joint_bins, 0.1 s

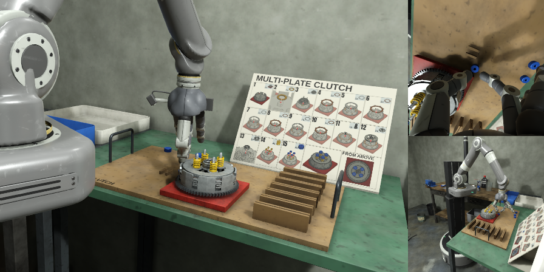R joints -26 29 -7 114 -6 43 -39, 521 161 67, 0 -1 -100, 73 68 0, 15, tips 0 -20 176, 30 125 157, 0 18 178, -30 124 158. Torso joints 781. Camera -69 -545 360, 66 71 -25, 74 -66 7

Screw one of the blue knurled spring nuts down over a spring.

128 130 128 128 129 125 129 23 128 128 128 128 129 128 128 129 128 128 128 128 128
